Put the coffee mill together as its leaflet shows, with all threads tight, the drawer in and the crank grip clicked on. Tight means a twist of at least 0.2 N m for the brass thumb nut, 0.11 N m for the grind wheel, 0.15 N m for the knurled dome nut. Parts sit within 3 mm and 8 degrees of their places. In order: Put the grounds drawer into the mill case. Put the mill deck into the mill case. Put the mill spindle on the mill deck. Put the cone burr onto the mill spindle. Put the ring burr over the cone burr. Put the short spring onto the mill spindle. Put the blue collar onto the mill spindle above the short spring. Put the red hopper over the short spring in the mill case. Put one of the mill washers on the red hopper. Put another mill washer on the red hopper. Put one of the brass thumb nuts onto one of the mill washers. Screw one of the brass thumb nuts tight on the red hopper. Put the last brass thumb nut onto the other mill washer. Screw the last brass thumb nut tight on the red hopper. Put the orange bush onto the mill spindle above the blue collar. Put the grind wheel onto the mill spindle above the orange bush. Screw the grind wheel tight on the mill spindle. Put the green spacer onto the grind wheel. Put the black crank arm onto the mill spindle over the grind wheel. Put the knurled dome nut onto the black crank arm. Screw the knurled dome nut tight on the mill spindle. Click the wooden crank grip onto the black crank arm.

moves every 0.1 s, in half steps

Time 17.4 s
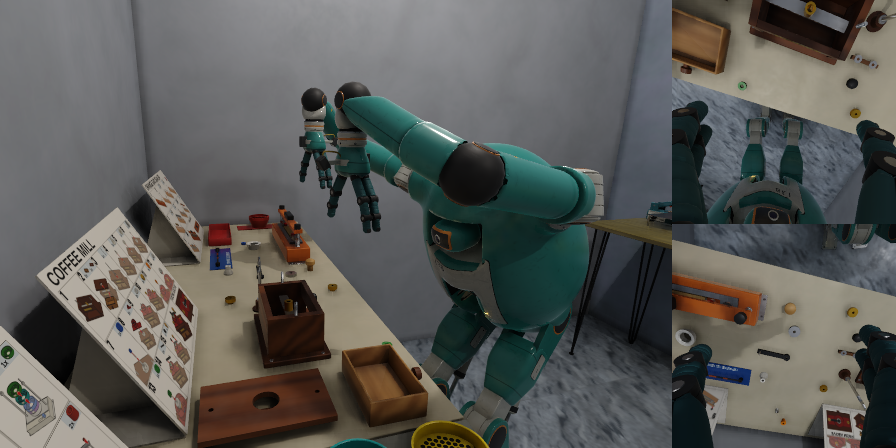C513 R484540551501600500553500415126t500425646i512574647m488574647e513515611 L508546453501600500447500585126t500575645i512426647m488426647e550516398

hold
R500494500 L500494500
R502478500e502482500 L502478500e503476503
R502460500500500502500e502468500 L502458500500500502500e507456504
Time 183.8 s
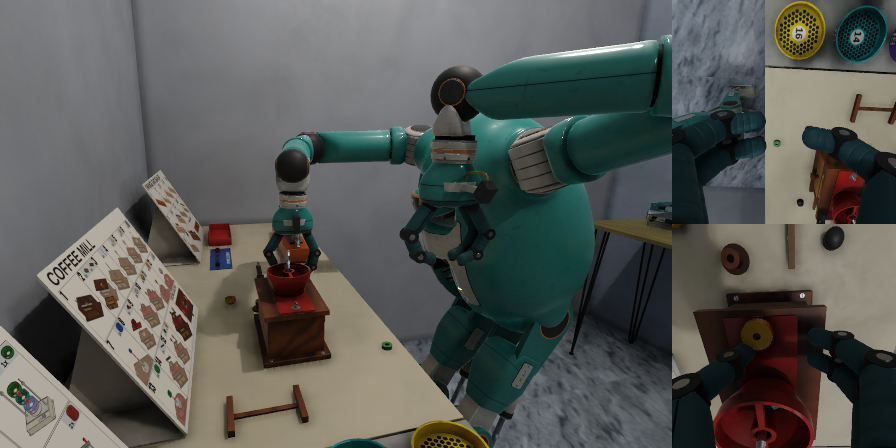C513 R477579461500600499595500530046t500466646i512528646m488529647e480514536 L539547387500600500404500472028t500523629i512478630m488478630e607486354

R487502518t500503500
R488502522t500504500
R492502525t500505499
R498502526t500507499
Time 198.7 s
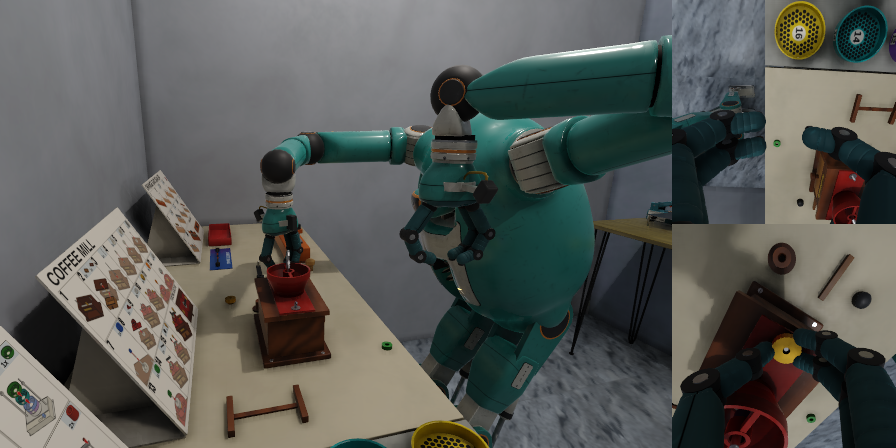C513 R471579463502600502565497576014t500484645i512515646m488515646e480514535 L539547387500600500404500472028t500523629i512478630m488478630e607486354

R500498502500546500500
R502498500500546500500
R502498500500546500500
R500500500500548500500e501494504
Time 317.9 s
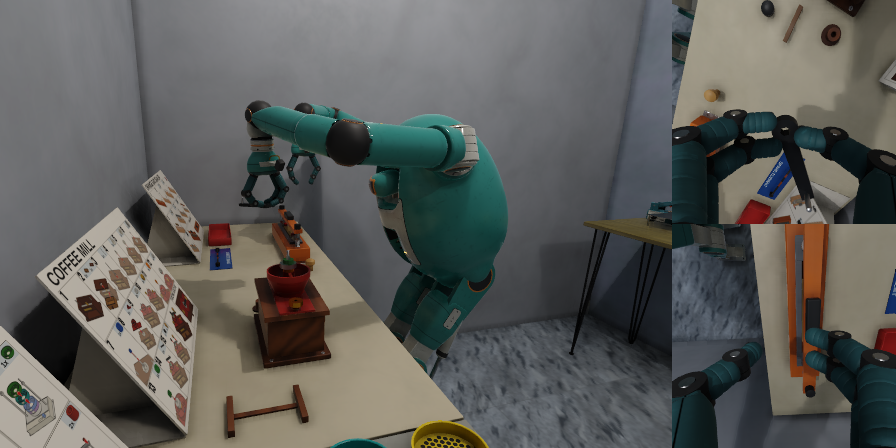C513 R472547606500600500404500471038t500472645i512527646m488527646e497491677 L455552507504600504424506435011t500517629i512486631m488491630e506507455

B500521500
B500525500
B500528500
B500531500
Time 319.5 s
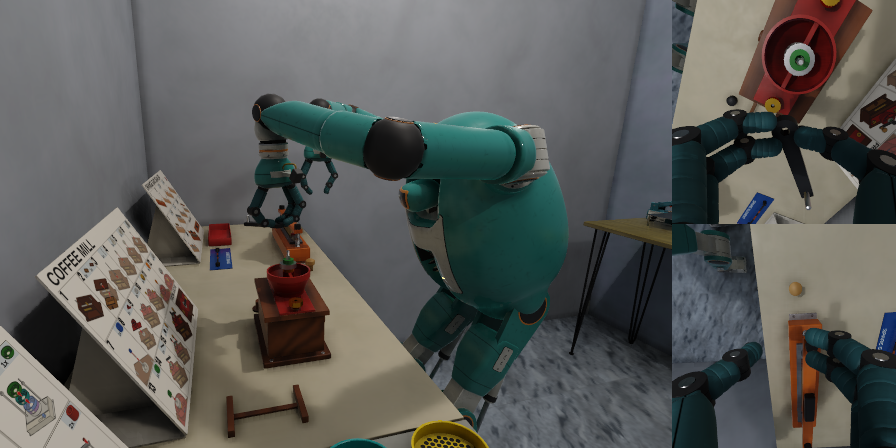C513 R487547554500600500404500471038t500472645i512527646m488527646e512491625 L470552454504600504424506435011t500517629i512486631m488491630e521507403

B500517500
Lt500490494i500512493m500503499 B500512500
B500507500
Li500513492m500504498
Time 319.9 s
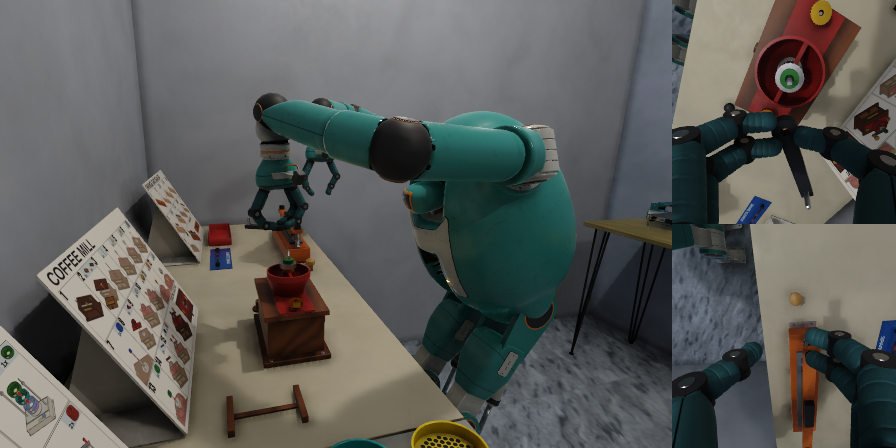C513 R488547549500600500404500471038t500472645i512527646m488527646e514491620 L471552450504600504424506435011t500517629i512486631m488491631e523507397

Lt500489493
hold
hold
hold
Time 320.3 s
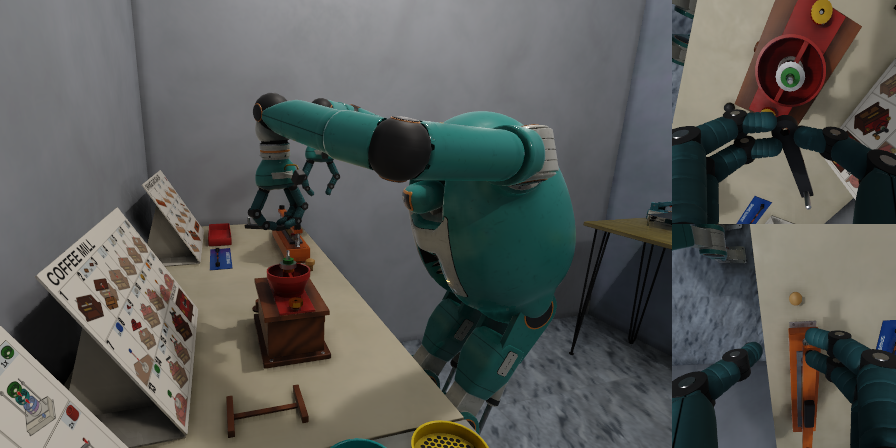C513 R488547550500600500404500471038t500472645i512527646m488527646e514491620 L471552451504600504424506435011t500517629i512486631m488491631e523507397

L513502479500486500500t500488493i500514492m500505498
L524506461500472500500
L519520465500478498500
L508532485500490498500
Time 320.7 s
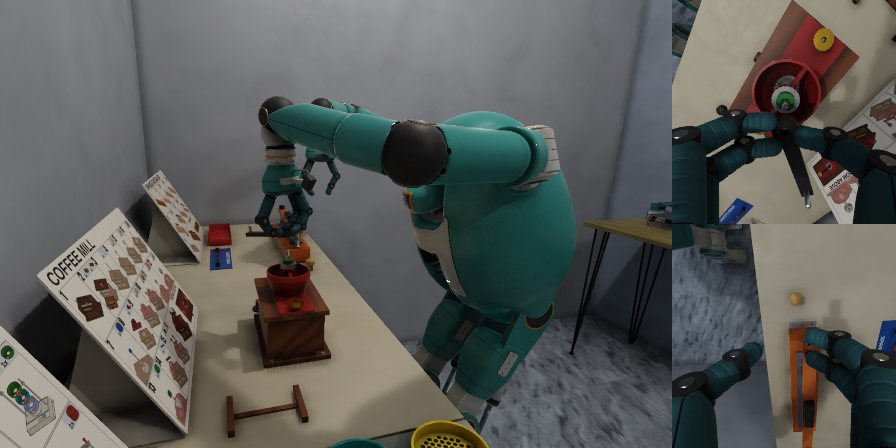C513 R489547549500600500404500471038t500472645i512527646m488527646e514491620 L475554445504600505434506426010t500517629i512486631m488492631e527508392

L501526496
hold
hold
hold
L502506500495514503500
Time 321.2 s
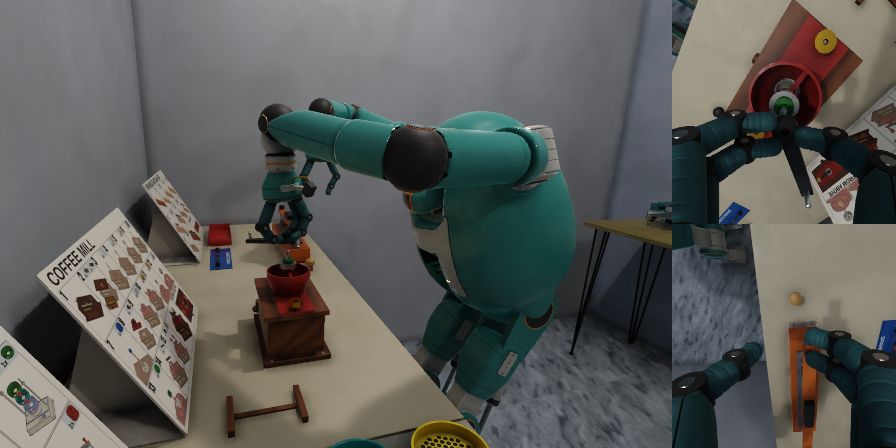C513 R488547549500600500404500471038t500472645i512527646m488527646e514491620 L475557444504600505435507424010t500517629i512486631m488492631e527510391

L503510503493526504500
L505512503492532506500
L504512501492532506500
L504514501492528506500
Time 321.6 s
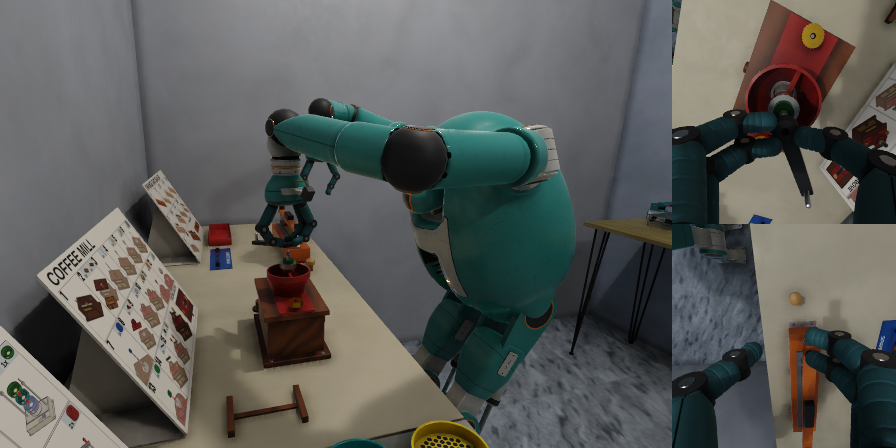C513 R488547550500600500404500471038t500472645i512527646m488527646e514491620 L476560444500600499420500440010t500517629i512486631m488492631e527510391

L503516503495522505500
L502518500498512501500
L500518500500504500500
L500516500
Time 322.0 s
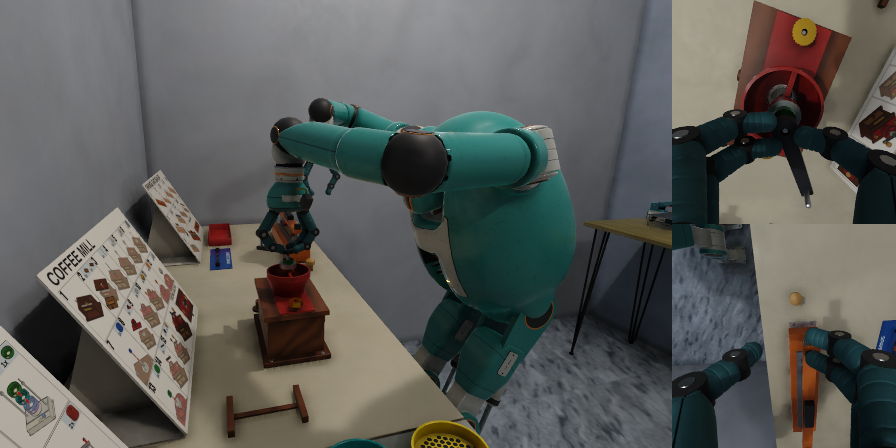C513 R488547549500600500404500471038t500472645i512527646m488527646e514491620 L476563445498600496414497449010t500517629i512486631m488492631e527512391

L500514500500504500500
L500508500500522500500
L502504500500540500500
L502502500500548500500
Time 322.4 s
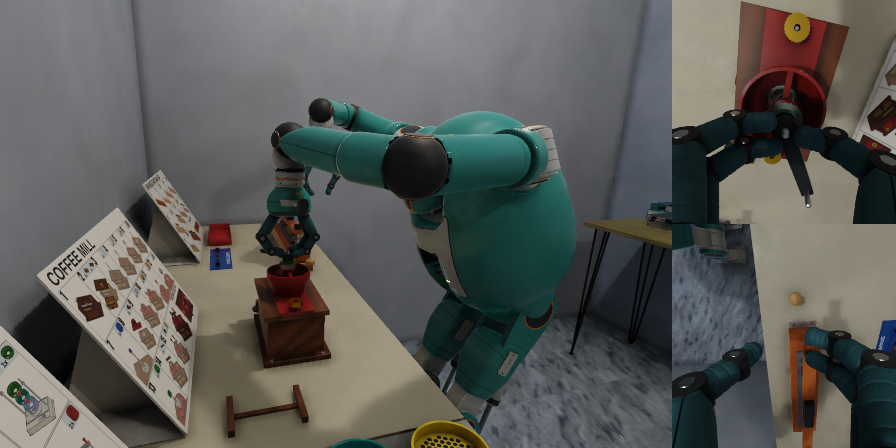C513 R488547549500600500404500471038t500472645i512527646m488527646e514491620 L476565445498600497407497463010t500517629i512486631m488492631e527513391

L502500500500550500500
L502500499500550500500
L500500498500552500500
L500500500500550500500
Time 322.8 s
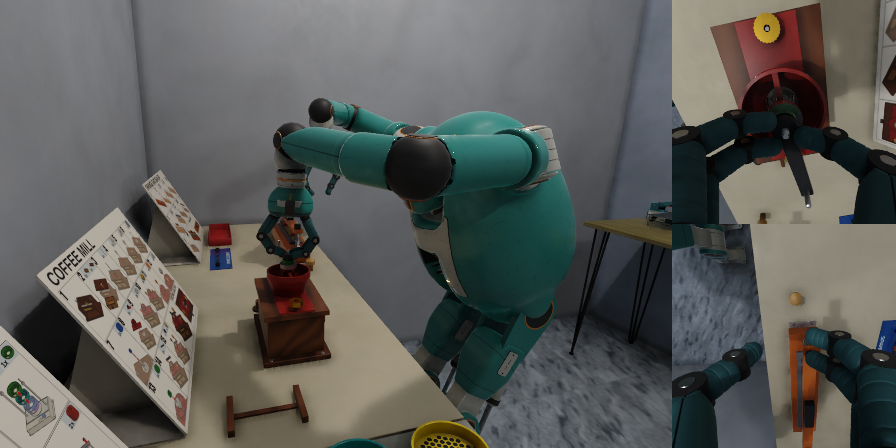C513 R488547549500600500404500471038t500472645i512527646m488527646e514491620 L476565445496600498400496501010t500517629i512486631m488492631e528513390

L502500500500550500500
L502500500500550500500
L502500500500550500500
L500500498500550500500
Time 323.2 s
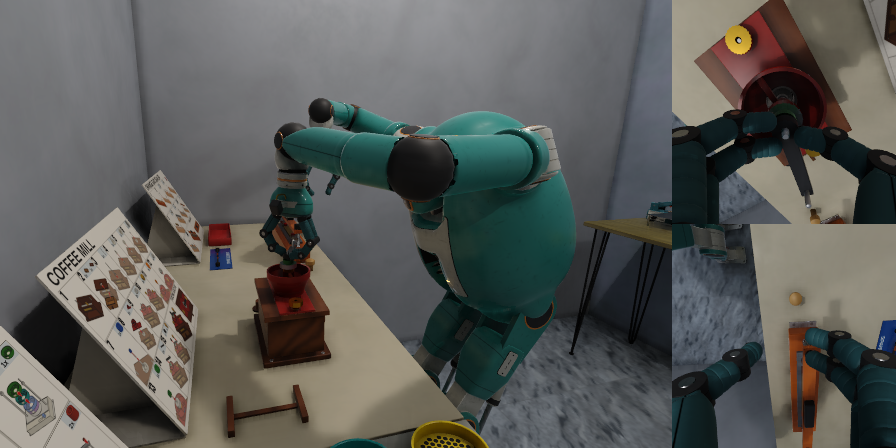C513 R488547549500600500404500471038t500472645i512527646m488527646e514491620 L477565445496600500408496538010t500517629i512486631m488492631e529513389

L500500498500544500500
L500500500500508500500
L500502500500470500500
L498504500500452500500
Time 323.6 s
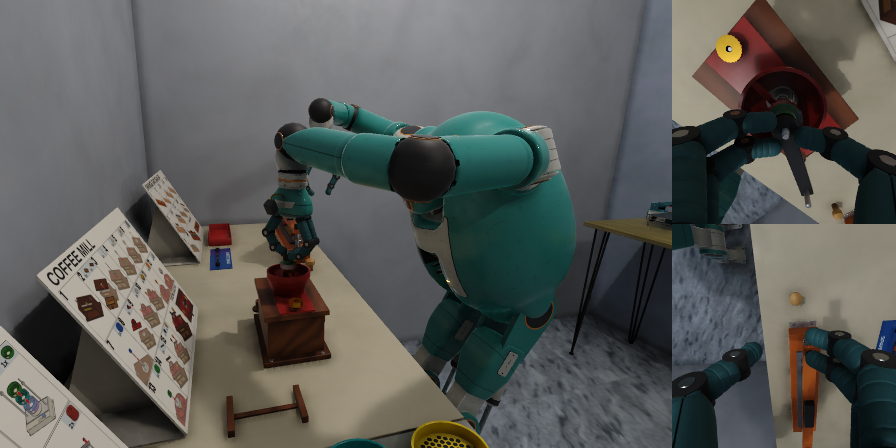C513 R488547549500600500404500471038t500472645i512527646m488527646e514491620 L477565445496600500411496545010t500517629i512486631m488492631e529513388

L498504501500448500500
L500504502500448500500
L500504500500452500500
L500504500500470500500
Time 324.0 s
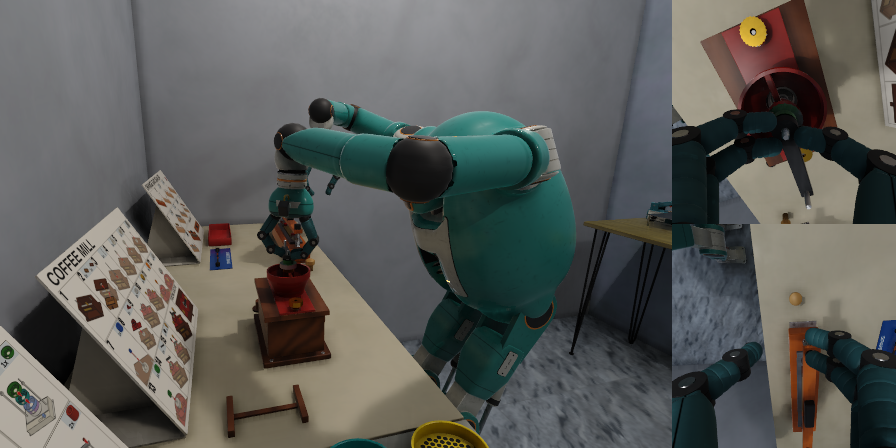C513 R488547550500600500404500471038t500472645i512527646m488527646e514491620 L477566445496600498400496509010t500517629i512486631m488492631e529513389

hold
hold
Lt500490494i500512493m500503498
L500502500t500496498i500505498m500501500
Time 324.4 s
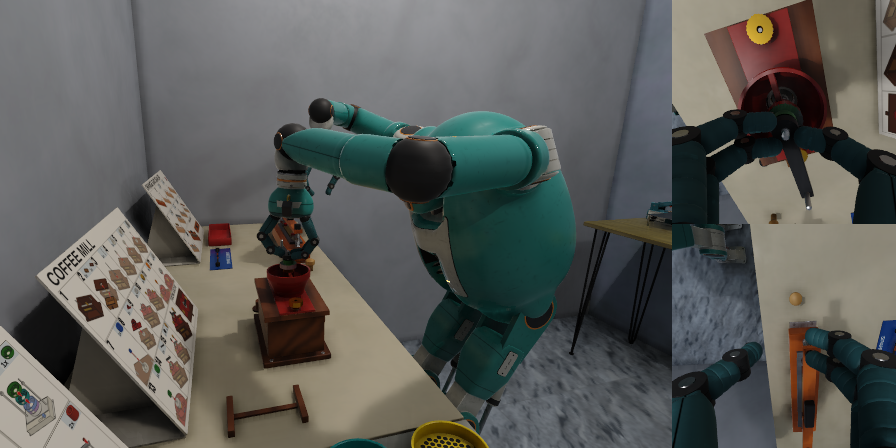C513 R488547550500600500404500471038t500472645i512527646m488527646e514491620 L477566445496600498400496504010t500517629i512486631m488492631e528513389

Lt500501500i500499500m500499500
L500496502t500502500i500498500m500498500
L501472506500496500500t500504500i500496500m500496500
L504452519500486498500t500504500i500496500m500495500
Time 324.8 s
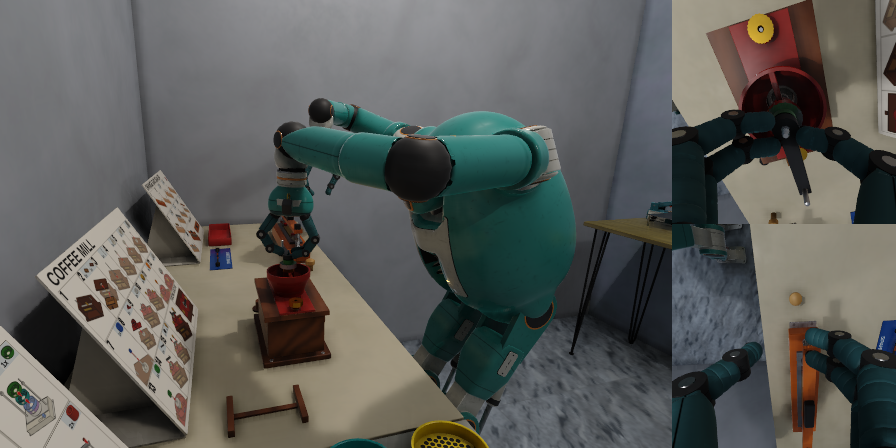C513 R488547549500600500404500471038t500472645i512527646m488527646e514491620 L477563445496600498400496503015t500519629i512484631m488490631e528512390

L512458559501458496500t500510501i500490500m500485500
L520476597503430495500t500506500i500492500m500487500e459482558
L523490617503414495500
L525500619505410495500
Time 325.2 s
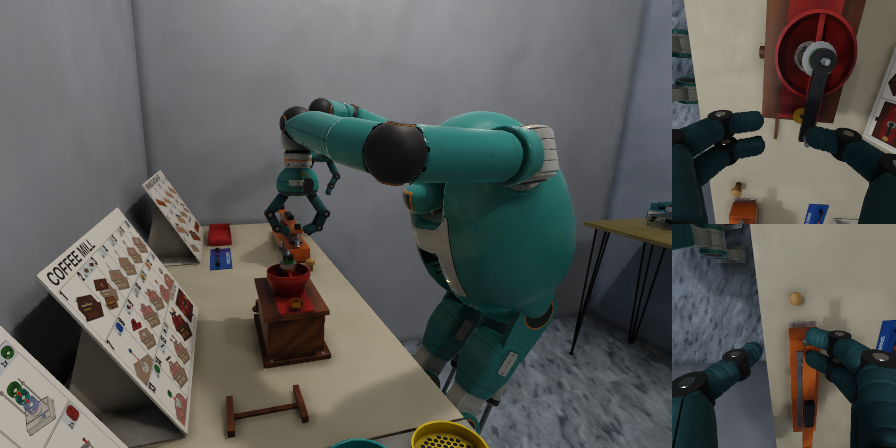C513 R488547549500600500404500471038t500472645i512527646m488527646e514491620 L480557460500600499406499467032t500526630i512476631m488477631e520508401

L526516613505416495500
L523530598507426496500
L518548578507440498500
L511562556504456499500
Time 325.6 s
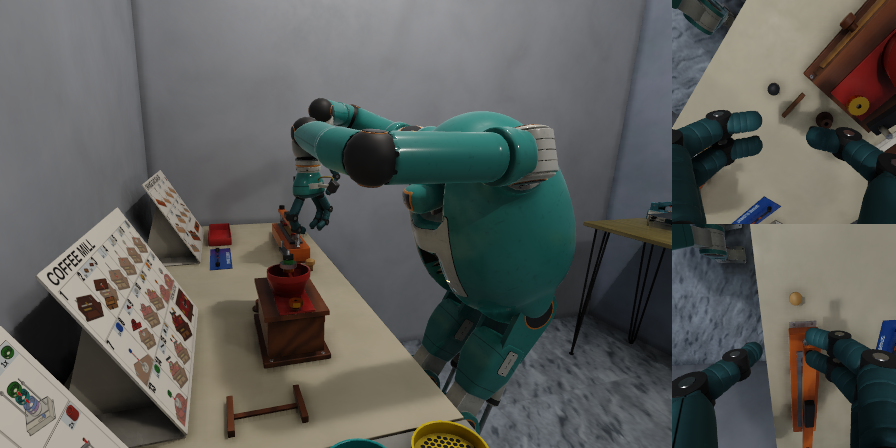C513 R488547550500600500404500471038t500472645i512527646m488527646e514491620 L485563485503600503444505417034t500527629i512475631m488475631e514513414

L508568537502472499500
L505568522502484499500
L502566511502492500500
L501562502
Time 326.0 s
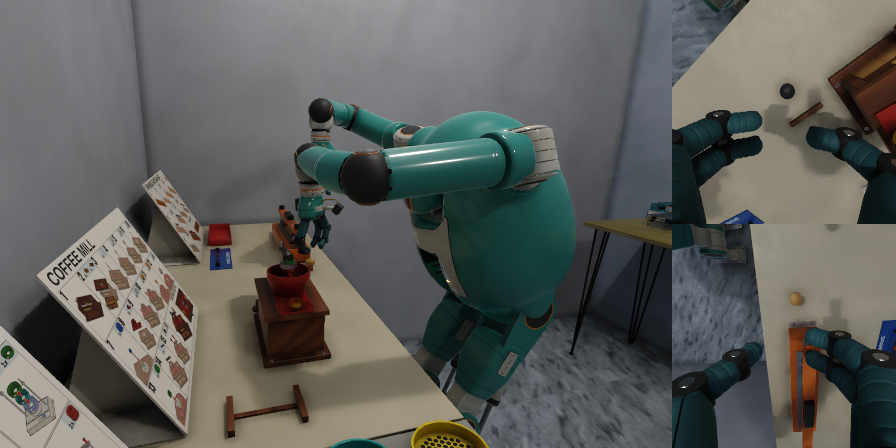C513 R488547549500600500404500471038t500472645i512527646m488527646e514491620 L487578491503600505457506410034t500527629i512475631m488475631e513521418

L500560500
L500560500
L500560500
L500556500
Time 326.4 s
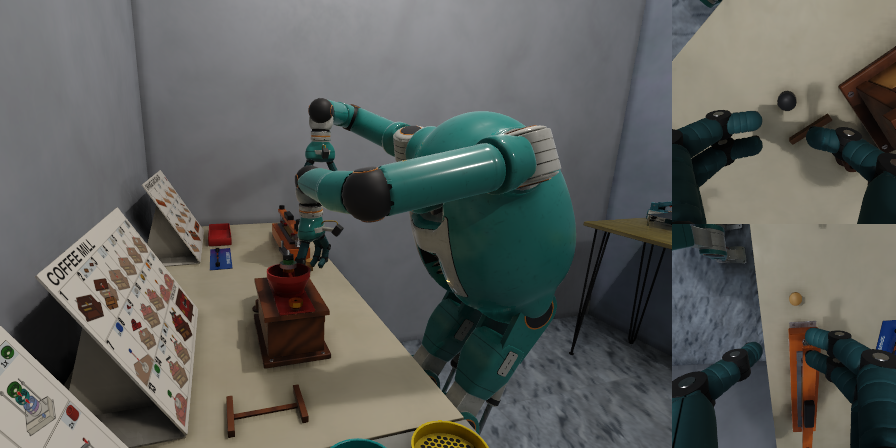C513 R488547549500600500404500471038t500472645i512527646m488527646e514491620 L487591491503600505457506410034t500527629i512475631m488475631e514528419

L500552500
L500544500
L500526498
hold
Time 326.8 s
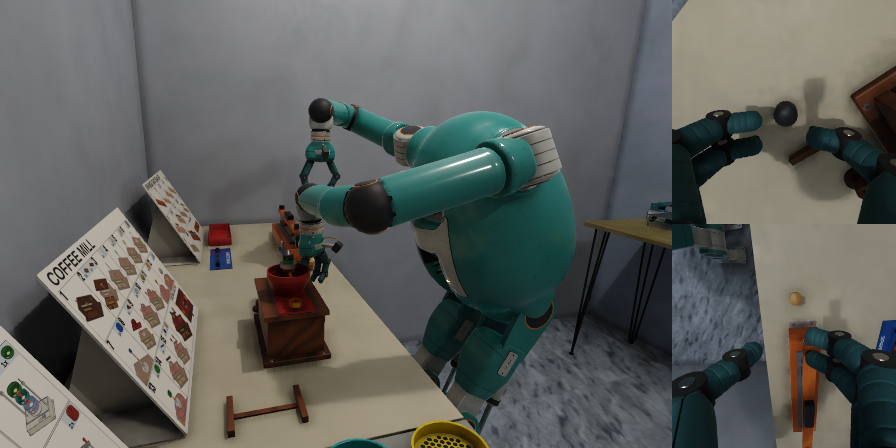C513 R488547549500600500404500471038t500472645i512527646m488527646e514491620 L487600491503600505457506410034t500527629i512475631m488475631e515533419

hold
hold
L500522502500498500500
L499546504
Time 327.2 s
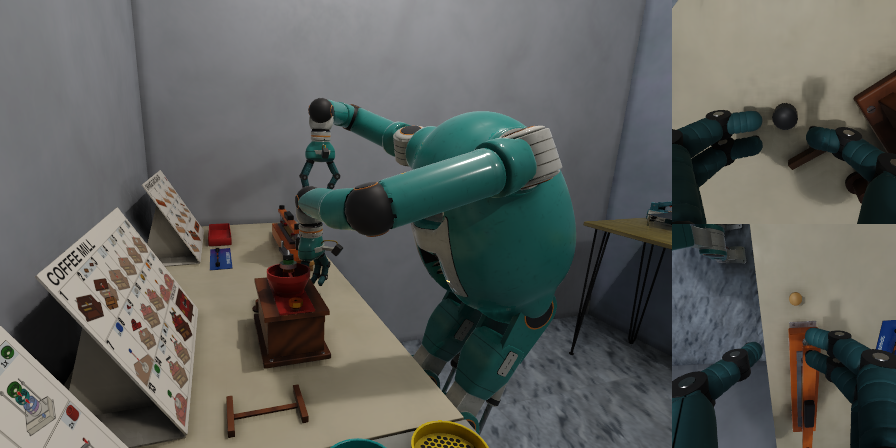C513 R488547549500600500404500471038t500472645i512527646m488527646e514491620 L487604491503600505458506409034t500527629i512475631m488475631e516534420

L500552502
L500540500
L500522500
hold
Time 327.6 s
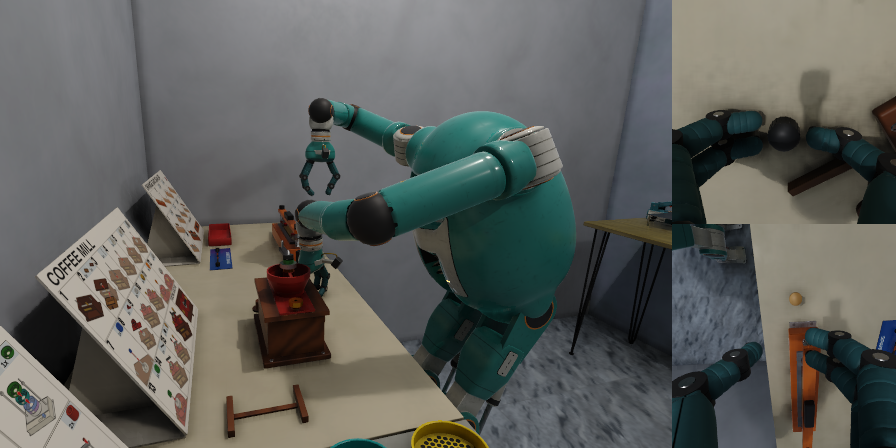C513 R488547549500600500404500471038t500472645i512527646m488527646e514491620 L487610491503600505458506409034t500526629i512475631m488475631e517539421

hold
Lt500495501i500505500m500504500
Lt500494501m500505500
Li500505500m500505500
Lt500497500i500505500m500505500
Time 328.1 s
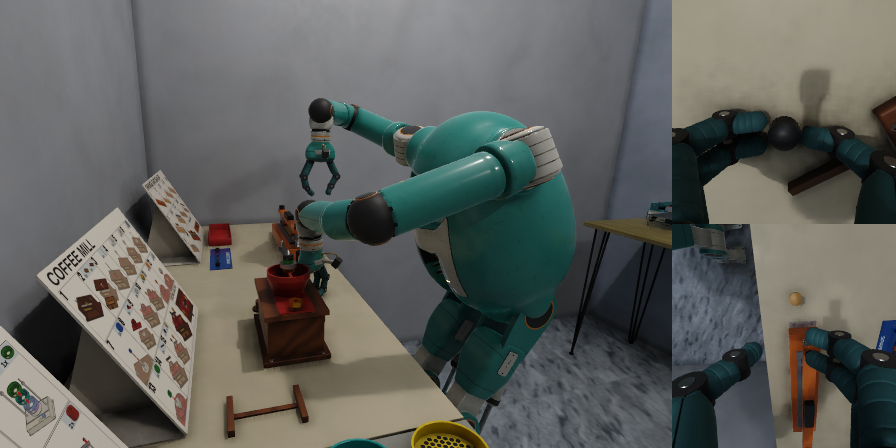C513 R488547549500600500404500471038t500472645i512527646m488527646e514491620 L486610491503600505458506409025t500521629i512479631m488479631e517539421

Li500505500m500505500
Lt500498500i500505500m500505500
Lt500497501i500505500m500505500
Lt500502501i500500499m500505500
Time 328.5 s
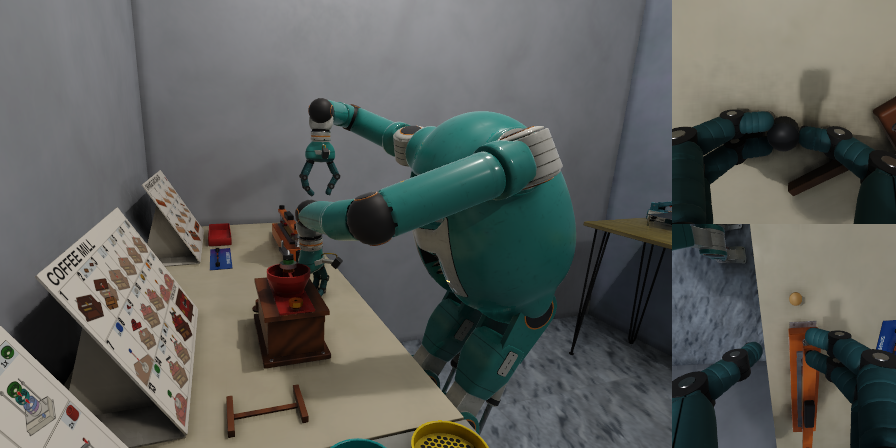C513 R488547549500600500404500471038t500472645i512527646m488527646e514491620 L486610491503600505458506409018t500520629i512484631m488485631e517539421

Lt500500499i500502499m500501499
Lt500497498i500503498m500502498
Lt500494498i500505498m500503498
Lt500496498i500503498m500502498
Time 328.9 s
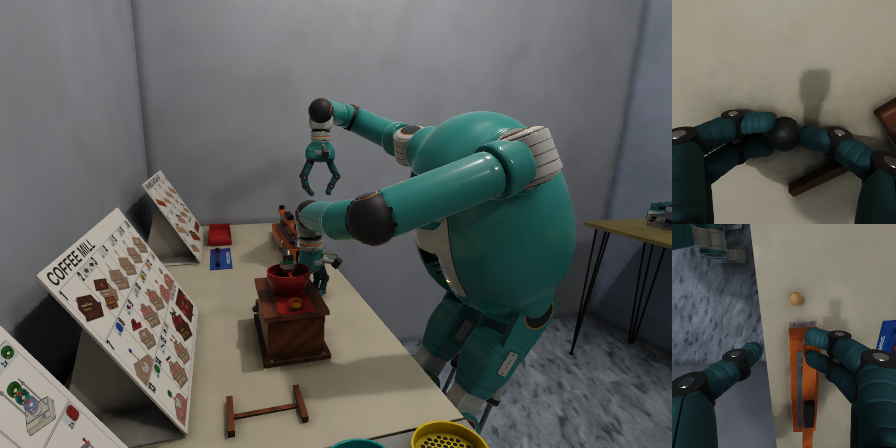C513 R488547549500600500404500471038t500472645i512527646m488527646e514491620 L487610491503600505458506409017t500519629i512485631m488485631e517539421

R500500498500496500500 L500496500t500495498i500504498m500504498
R497502489500478500500 L500472500
R493502478502456500500 L500440500i500505498
R490502467502434500500 L497410497502498500500
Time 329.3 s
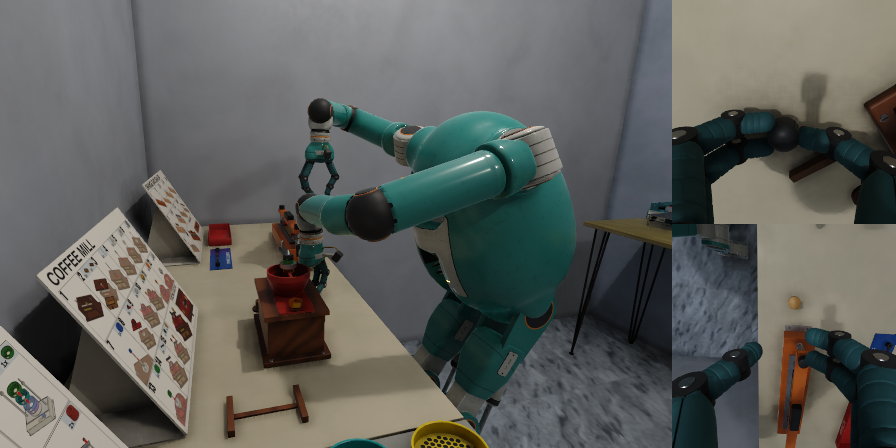C513 R488547547500600500410500455038t500472645i512527646m488527646e511492618 L487604491503600505458506409016t500519629i512485630m488485630e516535420

R487504460501416502500 L496392491500496500500m500505498
R488506456503408503500 L493384478500490500500t500495498
R488504456503408503500 L491388463500484498500t500494498i500506498
R486504455501406502500e460518463 L487396445500476498500m500506498
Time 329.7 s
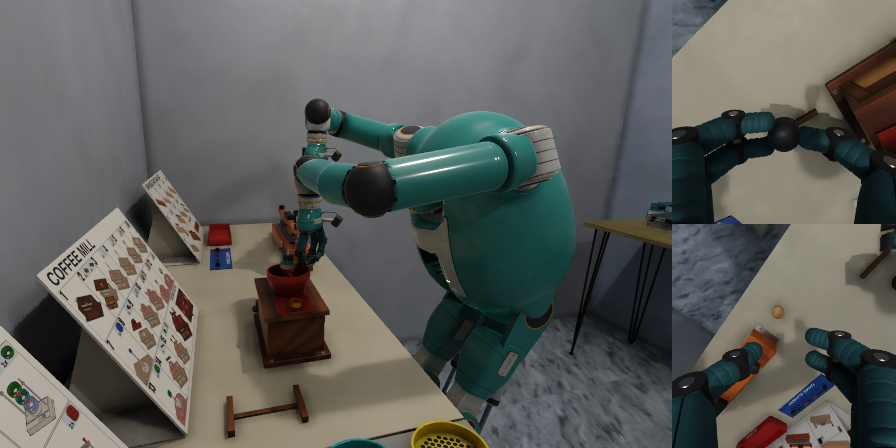C513 R485548538498600501456500410038t500472645i512527646m488527646e501497610 L485580486502600506465506407016t500519629i512485631m488485631e515523414

R486504455501406502500e463516464 L482404430500468500500
R488504456501408502500e466514463 L478420414498462500500m500506497
R486504455501408504500 L474432403499458498500
R486506455499406504500 L472442396500454498500
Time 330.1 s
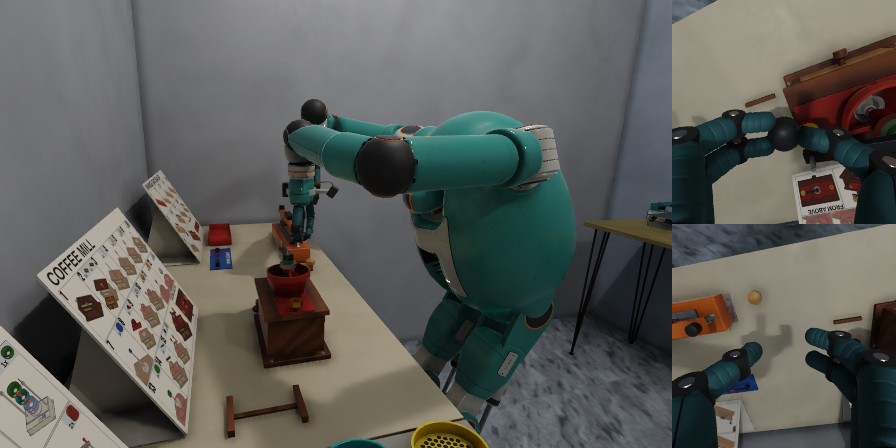C513 R482549528496600499526500403038t500472645i512527646m488527646e493501602 L480562468501600506492506401016t500519629i512485631m488486631e520513402

R486504455499406504500 L472448396500452500500
R486504449497406505500 L474460397498454500500
R482506440492408508500 L475474408498458500500
R477508426483410510500e479522466 L485506443500474500500
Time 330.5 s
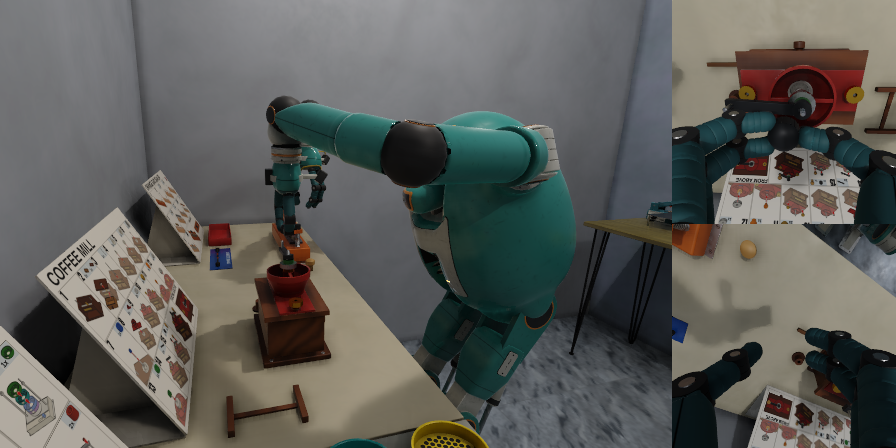C513 R479550516495600492582499443038t500472645i512527646m488527646e487506594 L475553446499600506526506404016t500519629i512485631m488486631e527508391

R473510415474412512500 L494530476500490500500
R468512404464418512500 L498526493
R464512394455428508500
R464512394450442502500 L500500502
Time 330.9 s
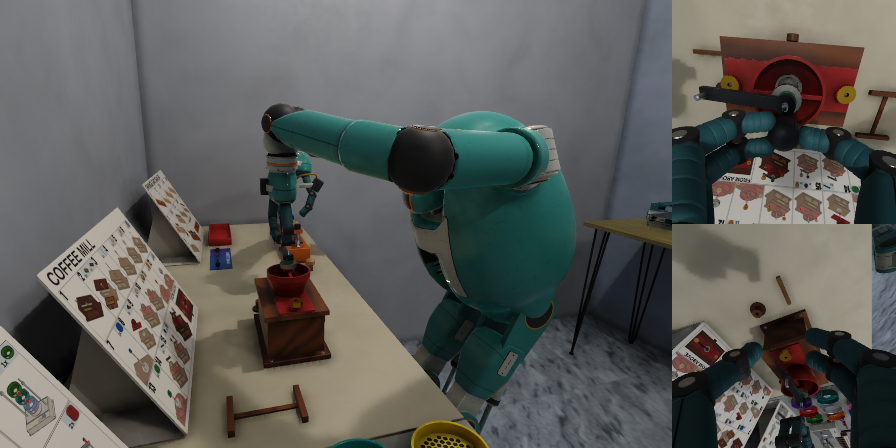C513 R472553495501594465600499501038t500472645i512527646m488527646e483514587 L474557443499600506530506405016t500519629i512485631m488486631e529510389

R465512399451454498500
R473510424462468495500
R482506448474480496500
R490502475486490499500
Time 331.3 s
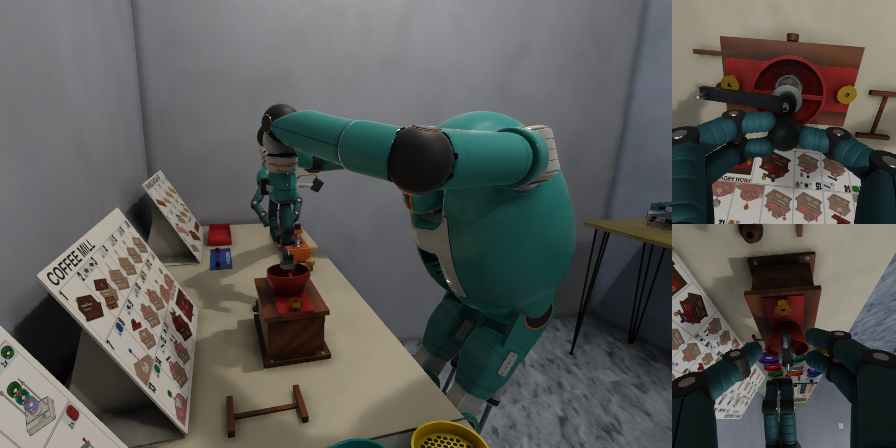C513 R467554477516580443596500527038t500472645i512527646m488527646e481526579 L474557443499600506530506405016t500519629i512485631m488486631e529510389

hold
hold
hold
R500502500
hold
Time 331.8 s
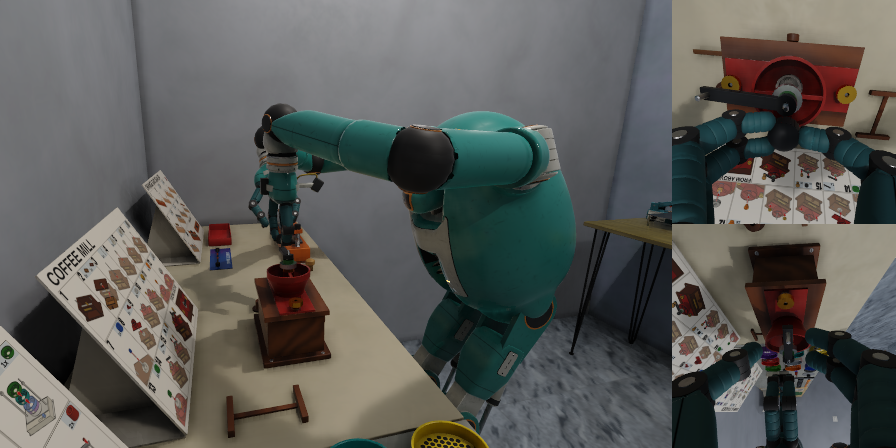C513 R466554476517579441596500528038t500472645i512527646m488527646e481527579 L474557443499600506530506405016t500519629i512485631m488486631e529510389

hold
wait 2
R505516489500500498500 L510514502
R510532478 L517526506502500500500
R511538474 L514528503e509508490
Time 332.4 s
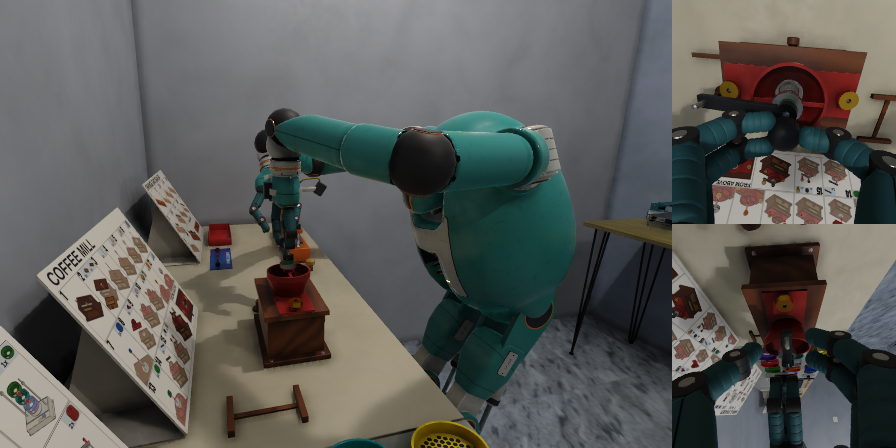C513 R468558474518579441596499528038t500472645i512527646m488527646e481529577 L476560444499600506530506405016t500519629i512485631m488486631e529512388

R507534473 L504520501
R506532475 L500514502
R503530478e498510483 L500514500
R498524481e497506485
